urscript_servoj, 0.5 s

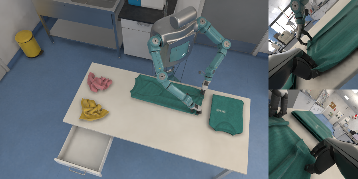R joints 67 18 -74 45 84 -41 -28, 632 -128 839, 1 0 -100, 71 71 1, 32, tips 15 19 125, 21 67 126, 4 65 126. L joints 65 32 -91 93 41 -38 33, 494 50 838, 5 -5 -100, -71 70 -7, 7, tips 16 -34 125, 22 -54 126, 4 -59 126. Torso joints 348. Base. Camera 1176 -974 2678, -47 22 -85, 47 88 -3
servoj([1.1717, 0.3176, -1.2997, 0.7902, 1.4601, -0.7136, -0.4923]) # right
rq_move(171) # right
set_thumb([0.015, 0.019, 0.125]) # right
set_index([0.021, 0.067, 0.126]) # right
set_middle([0.004, 0.065, 0.126]) # right
servoj([1.1336, 0.5549, -1.5872, 1.6294, 0.7079, -0.6642, 0.5838]) # left
rq_move(236) # left
set_thumb([0.016, -0.034, 0.125]) # left
set_index([0.022, -0.054, 0.126]) # left
set_middle([0.004, -0.059, 0.126]) # left
set_torso([0.348])
set_base([0.000, 0.000, 0.0000])

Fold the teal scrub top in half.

servoj([1.1653, 0.3384, -1.3051, 0.8228, 1.4489, -0.7144, -0.4736]) # right
rq_move(232) # right
set_thumb([0.015, 0.031, 0.124]) # right
set_index([0.021, 0.055, 0.125]) # right
set_middle([0.004, 0.054, 0.125]) # right
servoj([1.1370, 0.5479, -1.5887, 1.6170, 0.7165, -0.6617, 0.5772]) # left
rq_move(255) # left
set_thumb([0.015, -0.039, 0.125]) # left
set_index([0.021, -0.050, 0.125]) # left
set_middle([0.004, -0.049, 0.125]) # left
set_base([0.000, 0.000, -0.0002])
